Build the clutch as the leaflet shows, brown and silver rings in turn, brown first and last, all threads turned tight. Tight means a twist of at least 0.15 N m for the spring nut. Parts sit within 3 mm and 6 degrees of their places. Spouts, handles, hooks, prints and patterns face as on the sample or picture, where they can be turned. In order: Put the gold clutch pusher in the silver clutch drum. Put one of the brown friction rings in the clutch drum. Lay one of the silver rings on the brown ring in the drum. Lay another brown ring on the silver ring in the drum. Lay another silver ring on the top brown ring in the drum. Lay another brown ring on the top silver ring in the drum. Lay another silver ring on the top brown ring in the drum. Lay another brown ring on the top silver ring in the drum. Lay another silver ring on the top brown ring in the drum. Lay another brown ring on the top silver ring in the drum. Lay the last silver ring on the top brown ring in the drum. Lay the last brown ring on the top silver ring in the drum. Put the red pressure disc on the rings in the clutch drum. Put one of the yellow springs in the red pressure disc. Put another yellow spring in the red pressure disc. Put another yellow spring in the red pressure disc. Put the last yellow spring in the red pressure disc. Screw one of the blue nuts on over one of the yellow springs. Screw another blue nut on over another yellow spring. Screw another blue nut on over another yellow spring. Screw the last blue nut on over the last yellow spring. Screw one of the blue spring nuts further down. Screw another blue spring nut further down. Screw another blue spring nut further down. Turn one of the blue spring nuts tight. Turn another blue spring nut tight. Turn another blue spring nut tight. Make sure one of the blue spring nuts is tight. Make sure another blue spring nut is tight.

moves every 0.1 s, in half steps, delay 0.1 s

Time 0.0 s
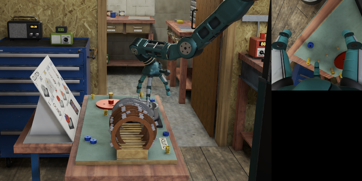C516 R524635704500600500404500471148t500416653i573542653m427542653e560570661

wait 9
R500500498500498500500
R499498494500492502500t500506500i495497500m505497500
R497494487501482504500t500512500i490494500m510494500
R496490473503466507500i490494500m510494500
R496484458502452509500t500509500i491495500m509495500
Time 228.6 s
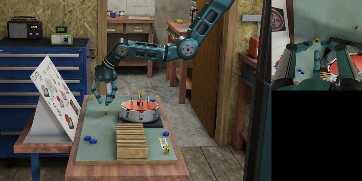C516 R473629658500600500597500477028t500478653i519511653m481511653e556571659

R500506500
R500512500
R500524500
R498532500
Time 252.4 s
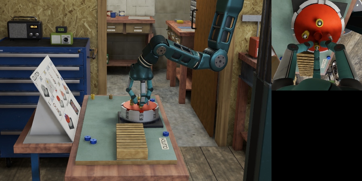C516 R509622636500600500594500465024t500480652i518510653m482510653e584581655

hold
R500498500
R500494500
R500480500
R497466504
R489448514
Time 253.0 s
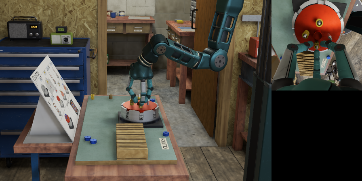C516 R509620636500600500594500465024t500480652i518510653m482510653e584581655

R478436526502504500500t500498500i501501499m498501499
R464432546502506500500
R452436562500508498500
R443446578500510498500
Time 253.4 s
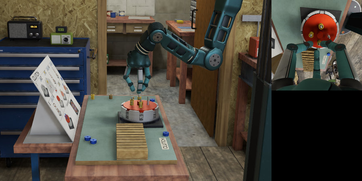C516 R505608641500600501593501463026t500478652i518511652m481511652e578580654

R437454587502510498500
R432460592502510498500
R431462594500512498500
R431466594500512498500
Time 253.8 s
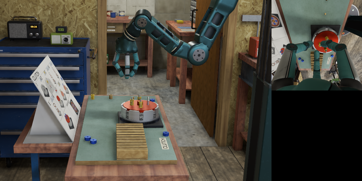C516 R493598658501600501590499456028t500478652i519511652m480511652e564575657

R431466596500512500500
R428466597502510500500
R430466598502510502500
R430466598500510502500
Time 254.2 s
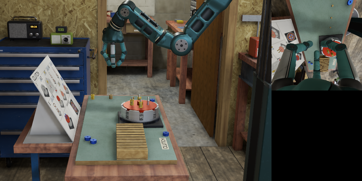C516 R478591678503600501586498449028t500478652i519511652m480511652e549566665

R432466598500510502500
R432464598500510502500
R435466597502510502500
R441468588501508504500
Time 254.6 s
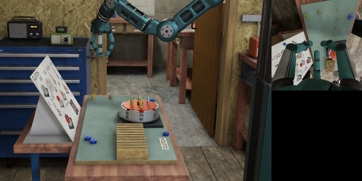C516 R464584699503600500582498443028t500478652i519511652m480511652e536553676

R452472574501508504500
R466480554501506504500
R477488534
R489494514
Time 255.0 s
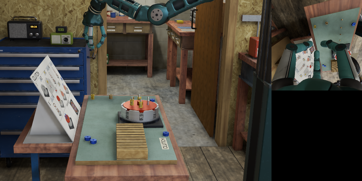C516 R454578715501600500579499439028t500478652i519511652m480511652e528538684

hold
hold
hold
hold
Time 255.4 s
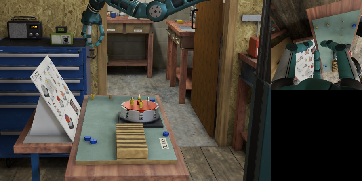C516 R452578716500600500579500438028t500478652i519511652m480511652e527536685

hold
R500502500
R500510500e500510500
R500522500e500522500
R500534500e500534500
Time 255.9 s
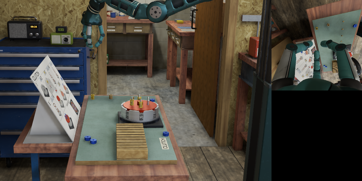C516 R452579716500600500579500438028t500478652i519511652m480511652e527536685

R500542500e500542500
R500550500e502548500
R500556500e502550500
R500554500e502548500
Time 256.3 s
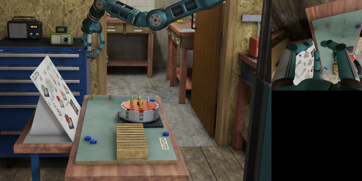C516 R452589716500600500579500438028t500478652i519511652m480511652e527545685

R500548500e500546500
R500542500e500546500
R500542500e500546500
R500544500e500546500
